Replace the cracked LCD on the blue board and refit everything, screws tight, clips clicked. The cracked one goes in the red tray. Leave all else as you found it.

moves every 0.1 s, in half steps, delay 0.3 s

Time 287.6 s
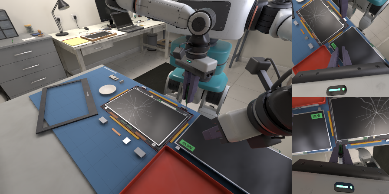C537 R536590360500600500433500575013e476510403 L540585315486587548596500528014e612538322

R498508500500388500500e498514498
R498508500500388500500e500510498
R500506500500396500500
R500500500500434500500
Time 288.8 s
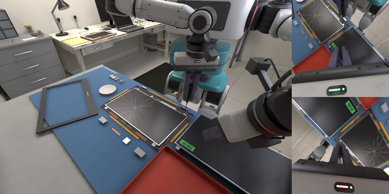C537 R536589360500600500403500526013e475512403 L540585315486587548596500528014e612538322

R500500500500612498500
R500500500500610500500e507478503
R500500500500610500500
R500500498500612500500
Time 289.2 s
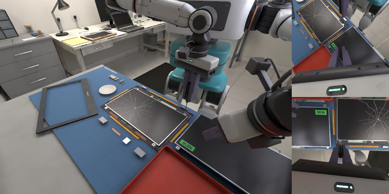C537 R536589360500600500455500589013e476508403 L540585315486587548596500528014e612538322

R500500500500612500500
R500500500500610500500e511472505
R500500500500610500500
R500498500500610500500
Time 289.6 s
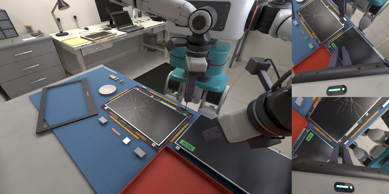C537 R536589360500600500545500589013e478504404 L540585315486587548596500528014e612538322

R500500500500612500500
R500500500500612500500
R500500500500610500500
R500500500500610500500
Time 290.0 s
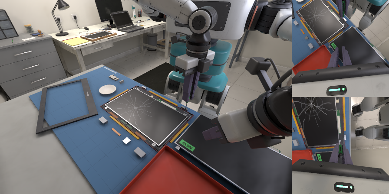C537 R536589360500600500593500536013e481498404 L540585315486587548596500528014e612538322

R500500500500610500500
R500498500500612500500e527464506
R500500502500612502500
R500500500500610502500
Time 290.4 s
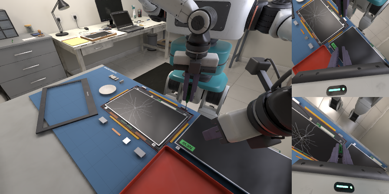C537 R536589359500600500589500455013e484493405 L540585315486587548596500528014e612538322

R500500500500610500500
R500500500500610500500
R500500502500610500500
R500500500500612500500
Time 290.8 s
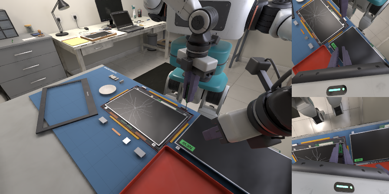C537 R536589359500600500526500403013e490485407 L540585315486587548596500528014e612538322

R500500500500604500500
R500498500500564500500
R500498500500522500500
hold
